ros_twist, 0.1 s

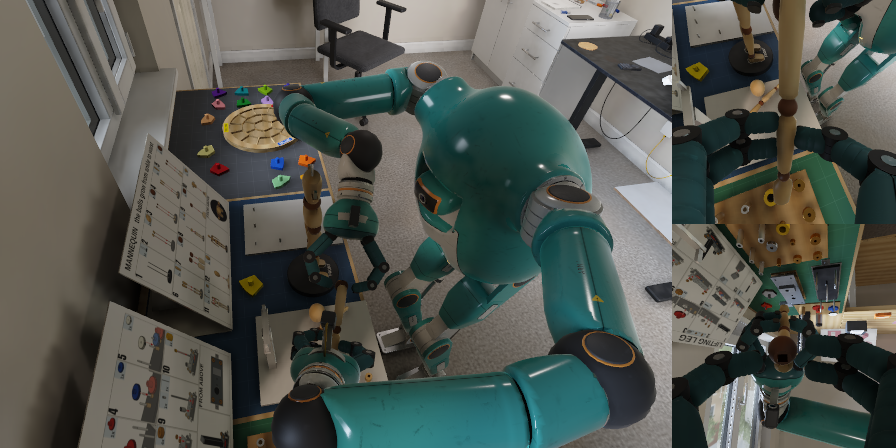R 458 206 297, 40 72 -56, -90 42 -10, 31, tips 0 -25 129, 12 24 131, -12 23 130. L 489 260 244, -38 -62 -69, -86 50 2, 8, tips 0 15 129, 12 -11 130, -12 -10 130. Base. Camera 606 513 822, -27 -62 -73, -93 35 4

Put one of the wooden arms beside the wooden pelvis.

right_twist: {linear: {x: 0.000, y: 0.000, z: 0.000}, angular: {x: 0.00, y: 0.00, z: 0.00}}
right_gripper: {position: 0.022}
right_thumb: {thumb_x: 0.000, thumb_y: 0.000, thumb_z: 0.000}
right_index: {index_x: 0.000, index_y: 0.000, index_z: 0.000}
right_middle: {middle_x: 0.000, middle_y: 0.000, middle_z: 0.000}
left_twist: {linear: {x: 0.000, y: 0.000, z: 0.000}, angular: {x: 0.00, y: 0.00, z: 0.00}}
left_gripper: {position: 0.000}
left_thumb: {thumb_x: 0.000, thumb_y: 0.000, thumb_z: 0.000}
left_index: {index_x: 0.000, index_y: 0.000, index_z: 0.000}
left_middle: {middle_x: 0.000, middle_y: 0.000, middle_z: 0.000}
cmd_vel: {linear: {x: 0.000, y: 0.000}, angular: {z: 0.00}}
